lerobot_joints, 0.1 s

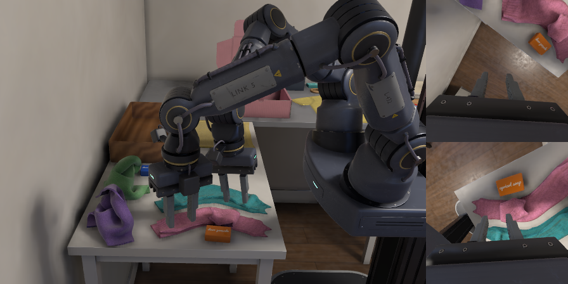R joints -31 67 22 72 -28 65 -9, 404 173 856, -16 5 -99, 93 -32 -17, 35. L joints 15 35 6 81 -26 63 -59, 526 336 911, 0 0 -100, -88 -48 0, 35. Torso joints 482. Base. Camera 489 971 1371, -3 -91 -42, -100 2 3
{"right_j1.pos": -31.1, "right_j2.pos": 66.7, "right_j3.pos": 21.6, "right_j4.pos": 72.4, "right_j5.pos": -28.4, "right_j6.pos": 65.2, "right_j7.pos": -9.2, "right_grip.pos": 31, "left_j1.pos": 15.1, "left_j2.pos": 34.6, "left_j3.pos": 6.4, "left_j4.pos": 81.4, "left_j5.pos": -26.5, "left_j6.pos": 62.9, "left_j7.pos": -59.4, "left_grip.pos": 32, "t1.pos": 481.6, "forward.pos": 0.0, "left.pos": 0.0, "turn_left.pos": 0.0}

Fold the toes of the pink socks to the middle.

{"right_j1.pos": -36.4, "right_j2.pos": 64.9, "right_j3.pos": 18.5, "right_j4.pos": 78.7, "right_j5.pos": -31.0, "right_j6.pos": 59.0, "right_j7.pos": -0.4, "right_grip.pos": 31, "left_j1.pos": 15.1, "left_j2.pos": 34.6, "left_j3.pos": 6.4, "left_j4.pos": 81.4, "left_j5.pos": -26.5, "left_j6.pos": 62.9, "left_j7.pos": -59.4, "left_grip.pos": 32, "t1.pos": 481.5, "forward.pos": -0.2, "left.pos": -0.2, "turn_left.pos": 0.0}
